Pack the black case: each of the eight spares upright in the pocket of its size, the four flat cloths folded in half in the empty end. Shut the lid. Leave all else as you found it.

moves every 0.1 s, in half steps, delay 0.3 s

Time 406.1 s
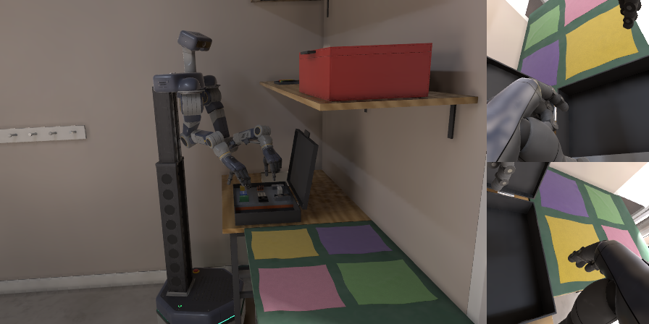C514 R490634671501600500581499441096t515488623i521606624m504606625r487607622l472604602e427590750 L529634700500600500462500592045t515494624i515412625m507456574r490460566l479461560e474610779

hold
Li500499500m500500501
Lt500504501i501495501m499499512r500501505l500500501
Lt500511500i503488500m498486535r499501523l501502514
Lt500515499i505486499m498463547r497474550l499490538
Lt500513498i505489498m498443537r496446550l494458547
Li503493499m499457517r498435529l492436528
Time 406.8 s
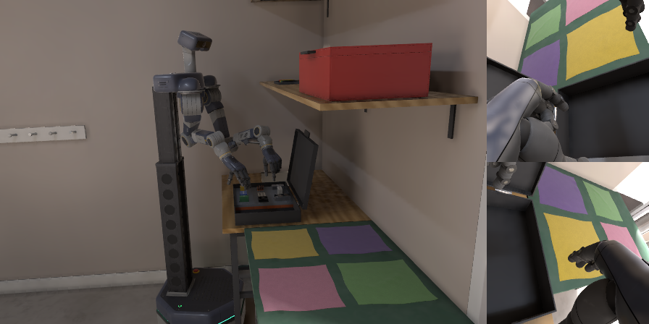C514 R490634671500600500580500440096t515488623i521606624m504606625r487607622l472604602e427590750 L529634699500600500461500592047t515495624i515410626m506457577r490460567l479461560e474610779

Lm500474502
Lm500488500r501480498l499475495
Lm500492500l500492496
Lm500496500l500495497 B499498501
B497493506
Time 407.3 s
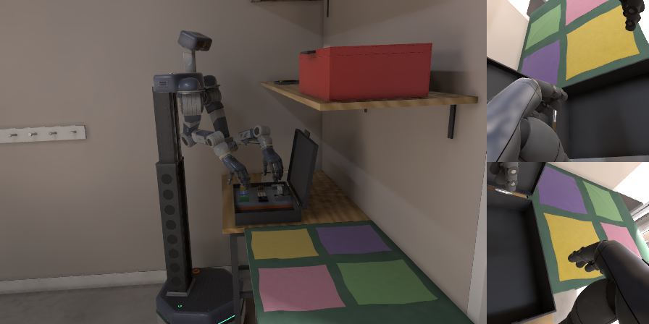C514 R490634671500600500580500440096t515488623i521606624m504606625r487607622l472604602e427590750 L529634699500600500461500592096t515511623i521394624m504401626r487399623l472406607e474610779

B493484514
B488475521
B484466528
B481459534
B478452539
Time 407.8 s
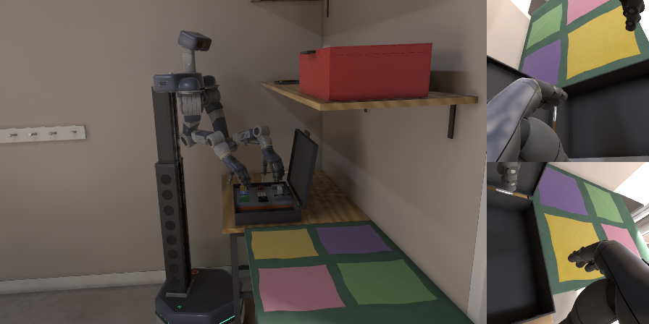C514 R490634670500600499581500442096t515488623i521606624m504606625r487607622l472604602e425589747 L528634699499600500459500591096t515512623i521394624m504394625r488394622l472396602e472610777

B476447544
B475443548
B474440550
B474438551
B474438551
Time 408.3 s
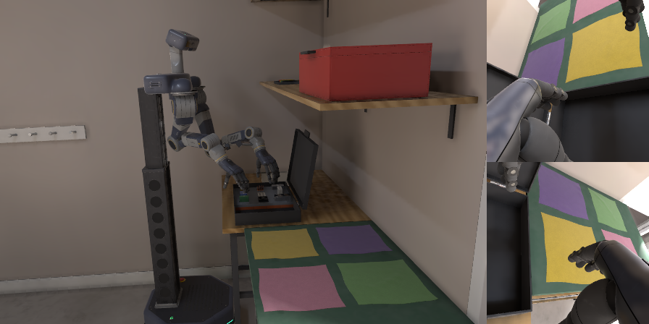C514 R487634657500600500588500453096t515488623i521606624m504606625r487607622l472604602e412590725 L520634691500600500447500585096t515512623i521394624m504394625r488394622l472396602e454610761

B474439551
B474441549
L499500501 B476445545
B478451541
B481457536
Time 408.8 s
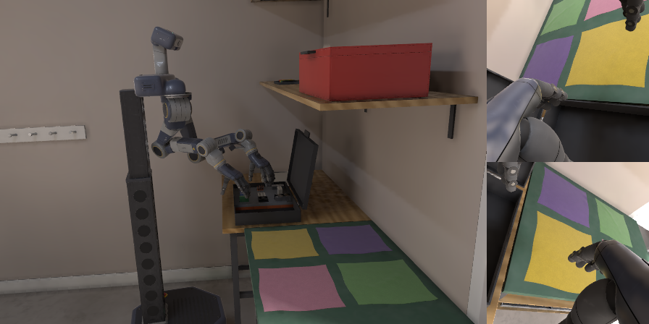C514 R487634638500600500596500471096t515488623i521606624m504606625r487607622l472604602e401590690 L513634678500600500432500573096t515512623i521394624m504394625r488394622l472396602e435610734

R499498504 B483464530
B487472524
B491481517
B495489509
B498495504
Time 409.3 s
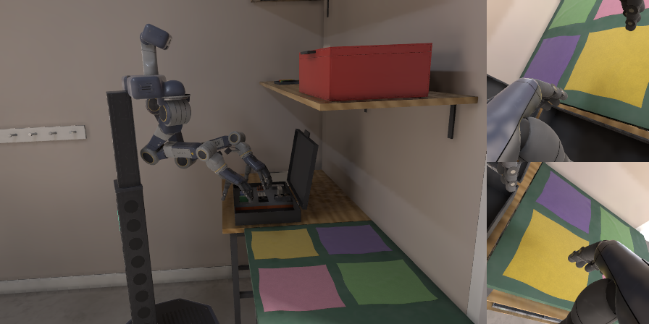C514 R489634623500600500599500485096t515488623i521606624m504606625r487607622l472604602e396590663 L509634666500600500422500562096t515512623i521394624m504394625r488394622l472396602e423610711

B499492506
B498483513
B496472520
B495463527
B494454533
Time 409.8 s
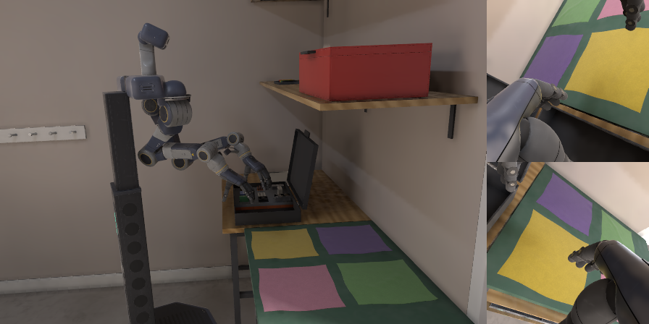C514 R490634620500600500599500490096t515488623i521606624m504606625r487607622l472604602e396589655 L509634665500600500419500559096t515512623i521394624m504394625r488394622l472396602e421610705

B493448538
B493443542
B493440544
B493438546
B493438546
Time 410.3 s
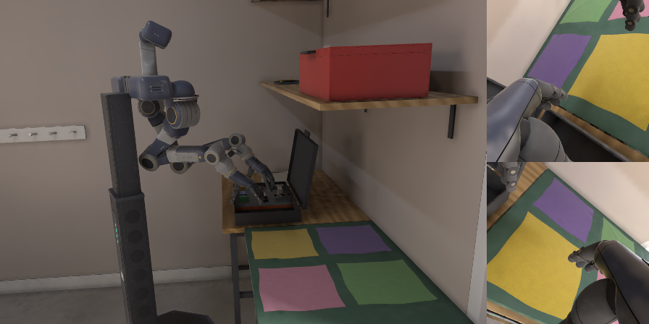C514 R500634610500600500600500500096t515488623i521606624m504606625r487607622l472604602e402590635 L513634656500600500413500550096t515512623i521394624m504394625r488394622l472396602e422610687

B493439545
B493441543
B494446540
B495452535
B495460530
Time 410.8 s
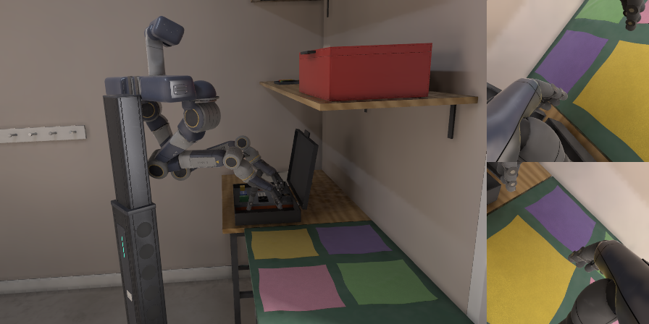C514 R517634597500600500598500517096t515488623i521606624m504606625r487607622l472604602e416590605 L523634645500600500406500534096t515512623i521394624m504394625r488394622l472396602e427610659

B496468524
B497477517
B498487509
hold
hold
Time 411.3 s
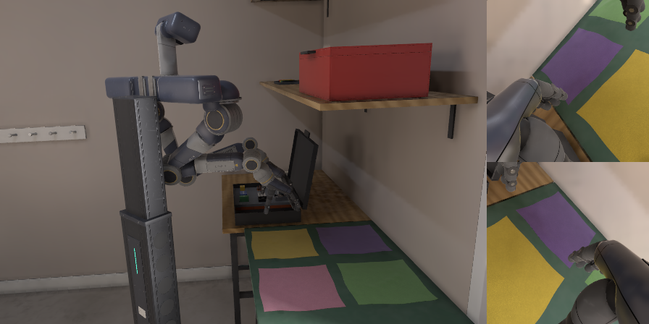C514 R532634589500600500595500530096t515488623i521606624m504606625r487607622l472604602e430589584 L531634637499600500402499522096t515512623i521394624m504394625r488394622l472396602e434610640

hold
R499506499 L499504499
R501520496e503520500 L501518496e500518500
R501534496e500536500 L501536496e500536500
R499546499e500544500 L500548497e500544500
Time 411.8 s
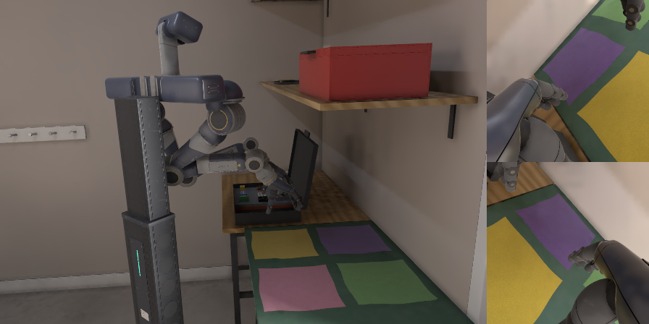C514 R533634589500600500595500531096t515488623i521606624m504606625r487607622l472604602e432589582 L531634637500600500402500520096t515512623i521394624m504394625r488394622l472396602e435610637

R497548500e500542500 L497546500e499542499
R497544500e500542500 L497542500e500542500
R497540500e500542500 L497540500e500542500
R499540499e500542500 L499538499e501542501
R499536499e501542501 L499534499e501540501
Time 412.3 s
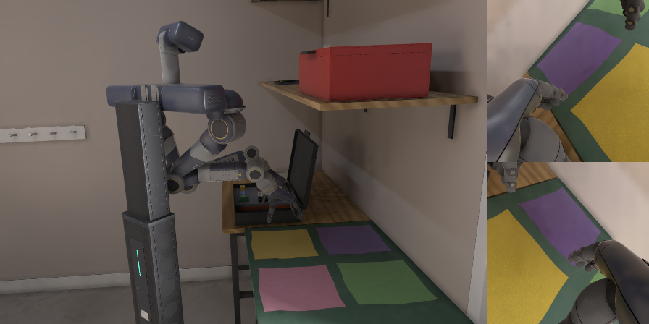C514 R533644588500600500595500531096t515488623i521606624m504606625r487607622l472604602e432598582 L532644636499600500402499520096t515512623i521394624m504394625r488394622l472396602e435618637

R499524499e501538501 L499524499e504536501
hold
hold
L499498499
hold
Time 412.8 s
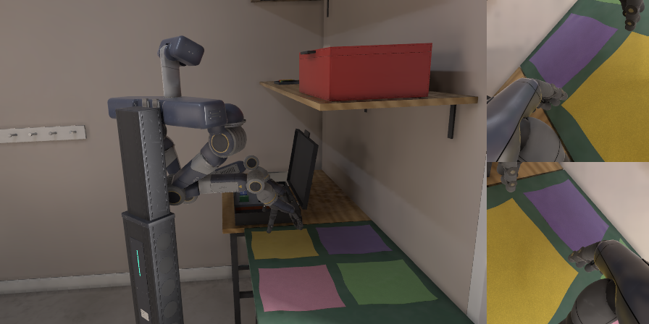C514 R533654588500600500595500531096t515488623i521606624m504606625r487607622l472604602e432609582 L532654636500600500402500520096t515512623i521394624m504394625r488394622l472396602e435629637

hold
R499500499
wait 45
R500506497t500502501i500498501m500498500r500498500l500498501 L500504497t500494501i500505501m500502500r500502500l500501501
R501512496t500510501i500490501m500489500r500489500l500492504 L501512493t500484502i500515502m500511500r500510500l500507504
R501518493t500511501i500489501m500488500r500488500l500492504 L501518490500502500500t500483501i500515501m500512500r500511500l501508505
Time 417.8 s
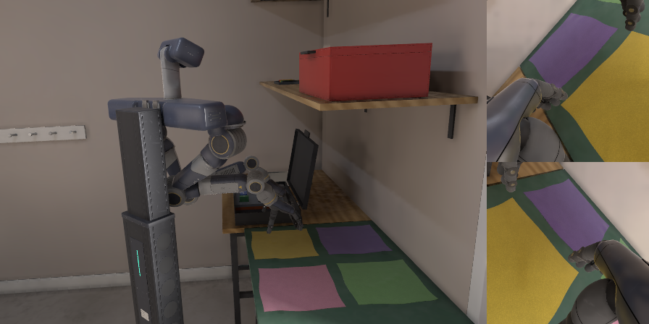C514 R533654588500600500595500531096t515488623i521606624m504606625r487607622l472604602e432610582 L532654636500600500402500520096t515512623i521394624m504394625r488394622l472396602e435630637

R501524493t500514500i500488500m500488500r500488500 L502522489500504500500t500486500i500512500m500512500r500511500
R501526493500502500500t500512500i500489500m500488500r500488500l501495503 L504524490t500489500i500510500m500512500r500511500l501509504
R501524493t500513500i500488500m500488500r500488500l501488503 L502524491501502499500t500492500i500511500m500512500r500511500l500511503
R503524494t500513500i500488500m500488500r500488500l500491503 L501524493501502499500t500491500i500511500m500512500r500511500l500512502
R501526496t500506500i500490500m500490500r500494500l500488501 L501524493500502500500i500504500m500510500r500511500l500510500
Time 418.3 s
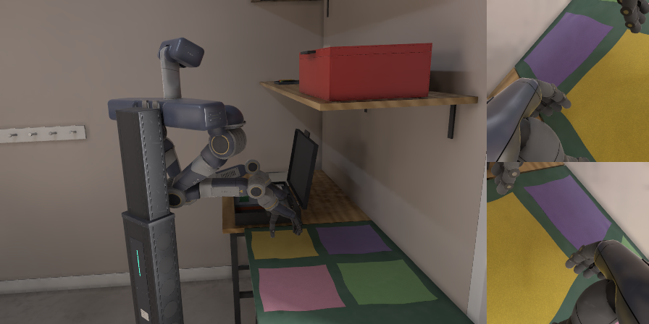C514 R534659587500600500595500531075t515502624i521592625m504593625r488593622l472596606e433610581 L533659634499600500402499522069t515493624i521411625m504407625r488406622l473405607e435630637

R501526496t500503500i500495500m500495500r500495500l499494499 L501524493500502500500i500503500m500505500r500505500
R501526496500502500500t500502500i500497500m500497500r500496500 L500526494500504500500t500498500i500503500m500501500r500504500l499502499
R500524497t500499500r500497500e503502506 L501526496t501484497i500511498m500503499
R499524499t500510499i500494499m500496499e502500504 L500526497t500496500i500503500m500502500
R497526500t500502500i500499500m500499500e500502500 L499524499500502497500t500503500i500498500m500501500
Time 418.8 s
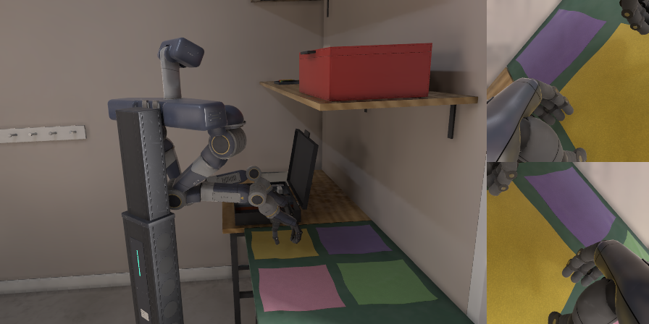C514 R535666586500600500595500530048t515514624i521577626m504578625r488579622l473579610e433612580 L533666633499600500403499524046t515483624i521422626m504422625r488421622l473421609e434630636

R499524499t500509499i500496499m500497499e501502499 L496524499
R499522499t500497500i500503500m500501500 L497522500500500500500
R499520499 L500518500
R499516499 L500514500
R499508499 L499510499
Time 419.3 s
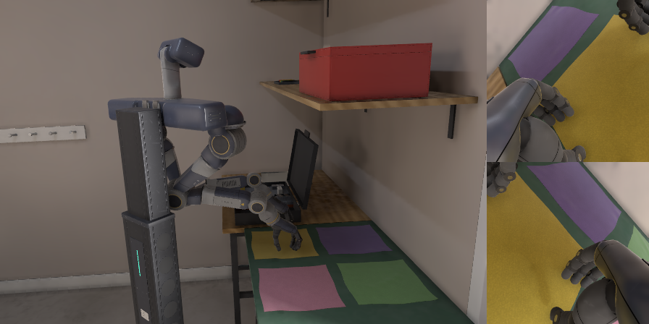C514 R535673586500600500596500530037t515521624i521573625m504575625r488577622l472579609e434612580 L533673632500600500403500526043t515482624i521424625m504424625r488423622l472421609e432631636

R497504500
L499500499
hold
hold
hold
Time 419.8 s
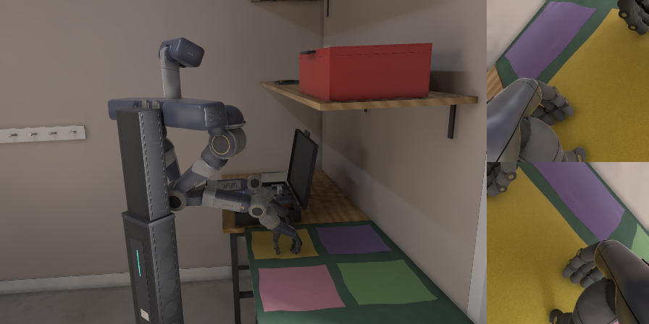C514 R535676586500600500595500530043t515517624i521576625m504576625r488577622l472579609e434613579 L534676632500600500403500526044t515483624i521424625m504423625r488423622l472421609e432631636

hold
hold
L500498497
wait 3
R499500499 L497500500
R499502499 L497504500
L499508499
R499502499 L499508499
L499508499
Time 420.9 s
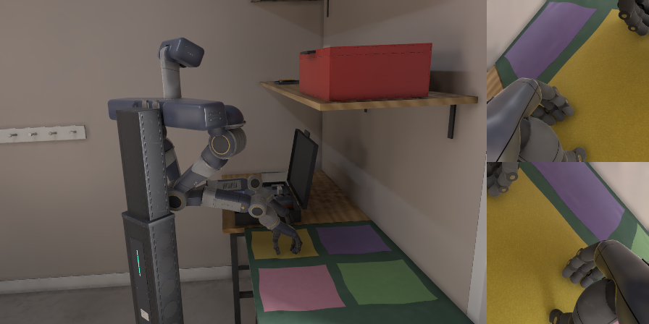C514 R535676586500600500595500530043t515517624i521576625m504576625r488577622l472579609e434613579 L534676632500600500403500526044t515483624i521424625m504423625r488423622l472421609e433631636

R499502499 L499510499
R500502500 L497510500i500499500
R500502500 Lt500499501
R500502500 Li500498501
hold
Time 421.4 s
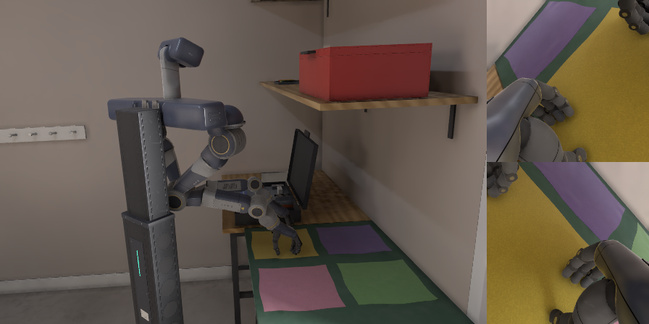C514 R534677586500600500595500530043t515517624i521576625m504576625r488577622l472579609e434613579 L534677632500600500403501526044t515483624i521425625m504424625r488423622l472421609e433631636

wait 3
R499502499 Lt500498500
R499504499 Li500498500
R500506500
Rt500500501m500501501
R499508499
Ri500501501
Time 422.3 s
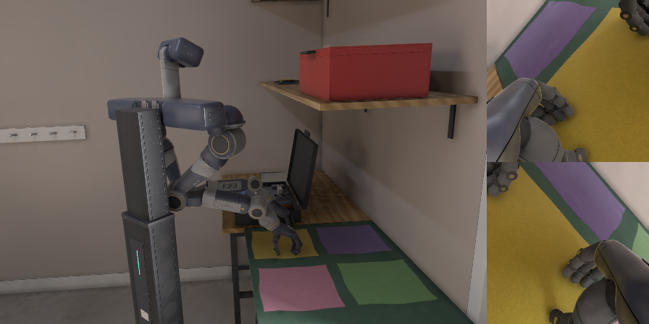C514 R535677586500600500596500530043t515517624i521576625m504576625r488577622l472579609e434613579 L534677632500600500403500526044t515483625i521424626m504424625r488423622l472421609e433630636

R499508499
Li501498499
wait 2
Li500501500
Ri500500499m500502500 Lt499499499
hold
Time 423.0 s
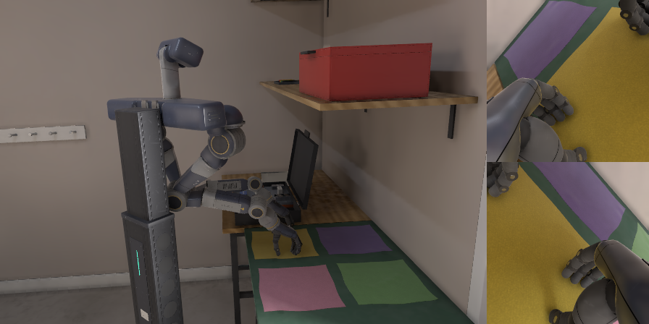C514 R535677586500600500596500530043t515517625i521576626m504576625r488577622l472579609e435613579 L534677632500600500403500526045t515483625i522422625m504423625r488423622l472421609e433630636

Rt500506500i500495500m500495500r500495500l500496500 Lt500495500i499504501m500505500r500505500l500505500
R499506499i500496500m500495500 Lt500496500
Ri500496500r500495500l500496500 L496512499i500504500r500506500l500505500
R500506500t500506499i500495500m500495500r500495500l500495500 Lt500496500i500506500m500505500r500506500l500505500
Rm500495500r500495500 Li500506500m500505500r500506500l500505500
Rt500505500i500496500m500495500r500495500l500495500 Li500505500m500505500r500506500l500505500
Rt500504500i500495500m500495500r500495500l500495500 Lt500496500i500506500m500505500r500506500l501505500
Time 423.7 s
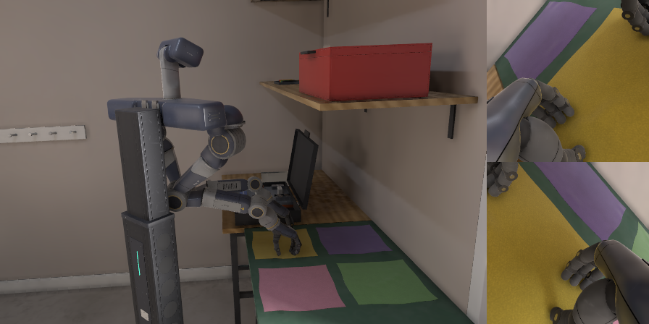C514 R534677586500600500596500530036t515520625i521572625m504572625r488572622l472575609e435613579 L534677632501600500403501526039t515480624i521425626m504428625r488428622l472426609e433631636

Rt500504500m500495500r500495500l500495500 Lt500496500i500506500m500505500r500506500l501506500
R499508499t500505500i500496500m500495500r500495500l500494500 Lt500496500i500506500m500505500r500506500l500505500
Rt500505500i500495500m500495500r500495500l501494500 L496514499t500495500i500506500m500505500r500506500l500505500
Rt500505500i500495500m500495500r500495500l501494500 Li500506500m500505500r500506500l500505500
Rt500506500i500495500m500495500r500494500l500494500 Lt500495500i499506500m500505500r500506499l500505500
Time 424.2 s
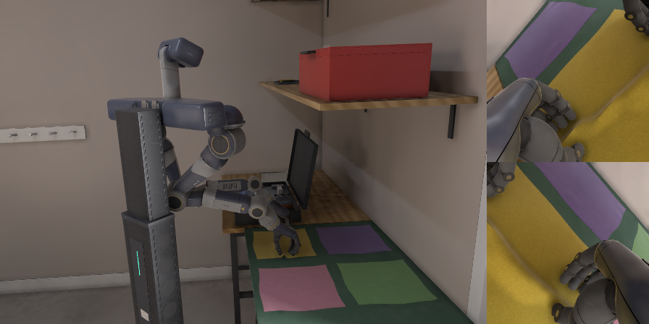C514 R535677586500600500595500530025t515525624i521565625m504565625r488565622l472567609e435613579 L534677632501600500403501526028t515477624i521432626m504435625r488437622l473434609e433631636

Rt500506500i500494500m500495500r500494500l500494500 Lt501495500i499507499m500505500r500506499l500505500
R499506499t500507500i500493500m500495500r500494500l500494500 Lt501495500i500507499m500505500r500506500l500505500
Rt500507500i500493500m500495500r500494500l500494500 Lt500495500i500506500m500505500l500506500
Rt500506500i500493500m500495500r500494500l500494500 Lt500495500i500505500m500505500r500505500l500506500
R499508499t500507500i500493499m500495500r500494500l500494500 Lt500494500i500505500m500505500l500506500
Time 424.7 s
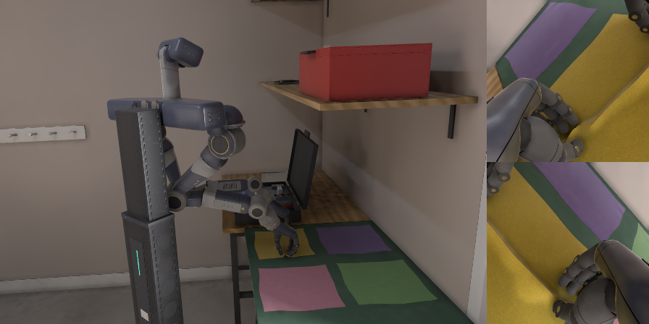C514 R535677586500600500596500530014t515530625i521561626m504557625r488556622l472558610e435613579 L534677632501600500403501526015t515471624i521440626m504443625r488446621l472442609e433631636

Rt500507500i500492498m500495500 Lt500494500i500506499m500505500
R499508499t500504498i500495498m500498499 Lt501494500i500505499m500504500
Rt502522492i498485495m500493497 Lt501497500i500503500m500501500
R499508499t505538481i497477490m501489494 Lt502480493i499510496m501505497
Rt507547471i496472485m501485492 L497514500t505464483i498519491m501510494
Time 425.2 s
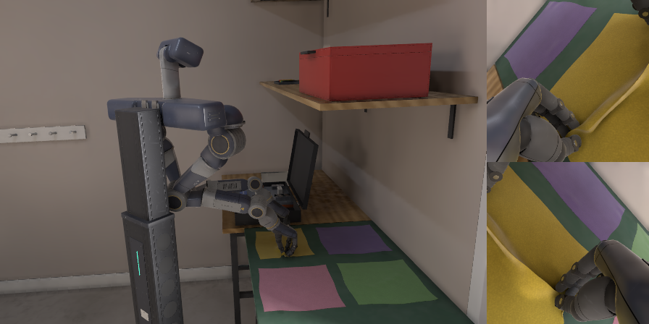C514 R535677586500600500596500530000t515537626i522553627m504551626r487548622l472549610e435613579 L534677632500600500403501526001t515466625i521449626m504450626r488453622l472451610e433630636

Rt508540474m501489493 Lt507453473i497525487m501514492
R500506500 Li497524487m501515492
Rt508537476 L494512500
R499508499
Rm502488494
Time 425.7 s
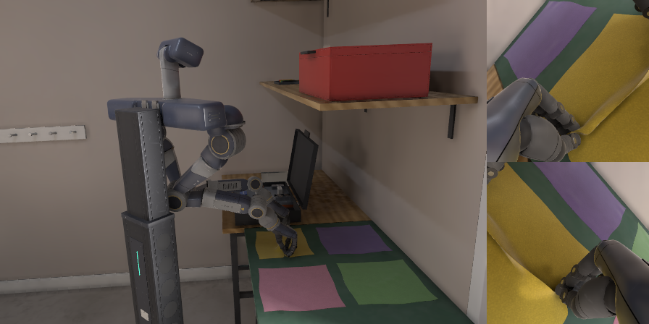C514 R535677586500600500596500530000t513547622i522548625m504548625r488547622l472548610e435613579 L534677632500600500403500526000t514464625i520451625m504451626r488453622l472451609e433630636

L494514500t507455473
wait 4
Lt507454472i497526485
hold
hold
hold
R497506500
hold
R497508500 Li497526486
hold
hold
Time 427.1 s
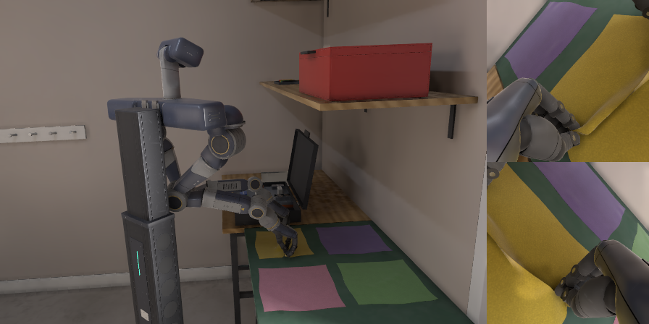C514 R535677586500600500596500530000t513548622i522547625m504547624r488547622l472548610e435613579 L534677632501600500403501526000t514463625i521450625m504452626r488453622l472451609e433631636

hold
L494516500t508453472
hold
L493514499
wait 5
R496500499 L494508500
R496494499 L494500500
R499486499 L496492499
R500480500 L496486499
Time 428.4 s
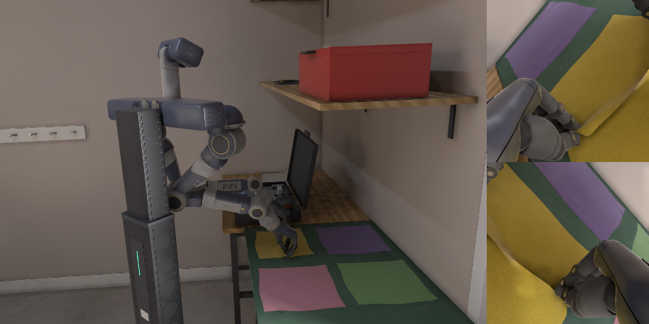C514 R535677586500600500596500530000t513548622i522547625m504547625r488547622l472548610e435613579 L534677632501600500403501526000t514463625i521451625m504452626r488453622l472451609e433631636

R499478499 L499480499
R497480497 L499478499
R499480499 L500478500
R500480500 L497480500i496526485
Rt502494502i499503500m500503500r500504500l500504500
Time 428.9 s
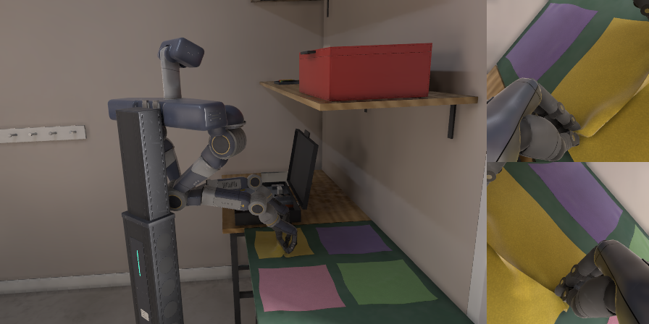C514 R535673586500600500596500530000t513548622i522547625m504548625r488547622l472548610e434613579 L534674632500600500403500526000t513463625i521451625m504452626r488453622l472451609e433631636

R499496499i499503500 L499496499
Rt503504499i499497498m500500499 L499500499i496527485
Rt505528485i498482492m501493496
Rt504522489i499485494m501494497
Rt502512494i499490496m500497498
